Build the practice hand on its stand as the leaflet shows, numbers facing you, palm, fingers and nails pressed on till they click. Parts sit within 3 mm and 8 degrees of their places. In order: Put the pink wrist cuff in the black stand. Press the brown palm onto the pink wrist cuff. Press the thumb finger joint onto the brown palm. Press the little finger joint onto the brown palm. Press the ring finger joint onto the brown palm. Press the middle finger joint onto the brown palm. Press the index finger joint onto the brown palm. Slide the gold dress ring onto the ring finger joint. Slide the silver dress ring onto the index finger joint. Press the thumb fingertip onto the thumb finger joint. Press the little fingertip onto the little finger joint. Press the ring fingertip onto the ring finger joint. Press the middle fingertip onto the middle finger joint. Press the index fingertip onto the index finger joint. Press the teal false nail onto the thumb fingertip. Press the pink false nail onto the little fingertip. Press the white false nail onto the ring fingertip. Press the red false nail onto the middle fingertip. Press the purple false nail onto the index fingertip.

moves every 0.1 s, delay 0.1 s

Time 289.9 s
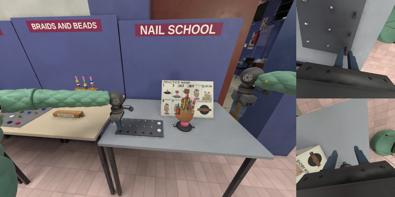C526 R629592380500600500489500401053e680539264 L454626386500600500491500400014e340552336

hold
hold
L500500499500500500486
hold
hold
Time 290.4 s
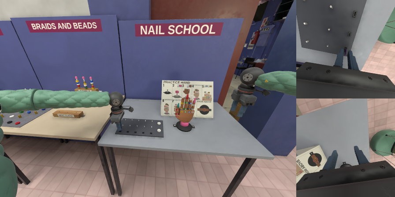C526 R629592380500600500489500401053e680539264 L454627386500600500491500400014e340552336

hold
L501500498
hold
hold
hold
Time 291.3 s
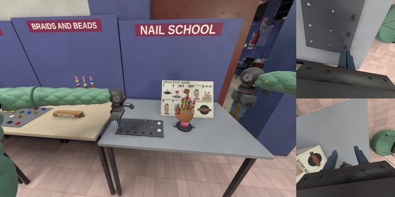C526 R629592380500600500489500401053e680539264 L456620386499600500491500400001e341551337

L542464505e532475530
L544467506e535474530
L545469505e539473530
L545470505e540474528
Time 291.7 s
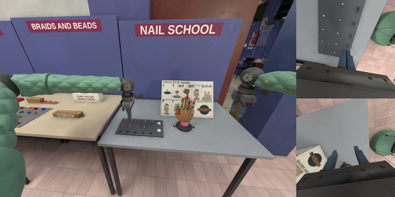C526 R629592380500600500489500401053e680539264 L474605389499600500491500400001e353540348

L545472505e541476526
L548471506e544476525
L547472506e545477523
L547472506e545479521
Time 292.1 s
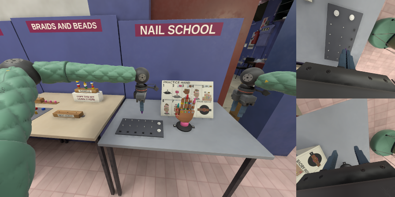C526 R629592380500600500489500401053e680539264 L494592392499600500491500400001e371529358

L546474506e545481519
L547474505e547481517
L547475505e547482515
L548475506e548483514
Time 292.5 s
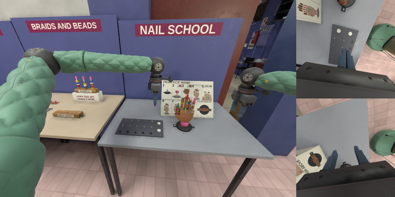C526 R629592380500600500489500401053e679539264 L514580395499600500491500400001e389519366

L549475506e550485513
L547476506e549486510
L548477506e551487509
L548477506e551488507
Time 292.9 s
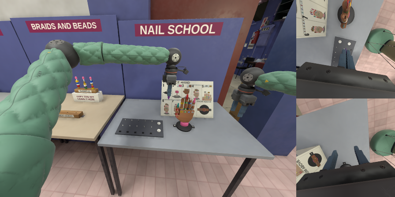C526 R629592380500600500489500401053e679539264 L535570398499600500491500400001e410512371

L546480506e549491506
L540485505e544495504
L527492503e531499503
L514498502e519502503
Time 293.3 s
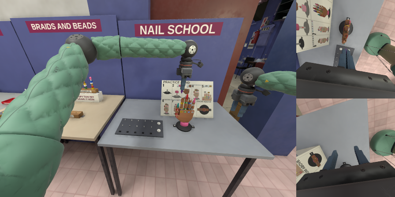C526 R629592380500600500489500401053e679538264 L554562400499600500491500400001e429507373

L504501501e509503503
Le505502502
L499501499
hold
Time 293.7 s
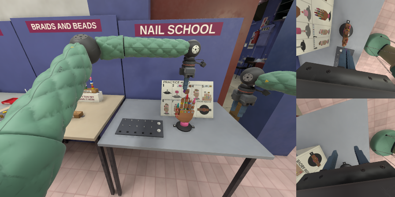C526 R629592380500600500489500401053e679539264 L556562401499600500491500400001e433507373

hold
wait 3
L498500499
L497500499
hold
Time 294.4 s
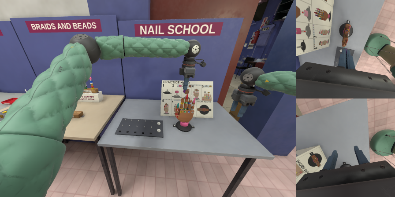C526 R629593380500600500489500401053e679539264 L556562401499600500491500400001e433507373

L497501500
L498501500
hold
L499503499
